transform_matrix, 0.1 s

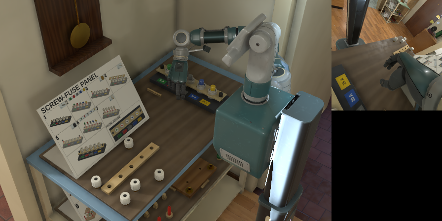R 468 -219 129, -1 0 -100, -48 88 0, 39, tips 15 20 124, 24 74 126, 6 74 126, -10 40 66, -21 39 59. Base. Camera -354 931 1309, 46 -58 -67, -79 -62 0
matrix: -0.879 -0.476 -0.009 0.468 -0.476 0.879 -0.005 -0.219 0.011 0.000 -1.000 0.129; gripper: 0.039; thumb: 0.015 0.020 0.124; index: 0.024 0.074 0.126; middle: 0.006 0.074 0.126; ring: -0.010 0.040 0.066; little: -0.021 0.039 0.059
base: 0.000 0.000 0.000

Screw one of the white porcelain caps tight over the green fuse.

matrix: -0.870 -0.493 -0.003 0.480 -0.493 0.870 0.001 -0.162 0.002 0.002 -1.000 0.125; gripper: 0.042; thumb: 0.015 0.018 0.124; index: 0.024 0.076 0.126; middle: 0.006 0.076 0.126; little: -0.021 0.039 0.060
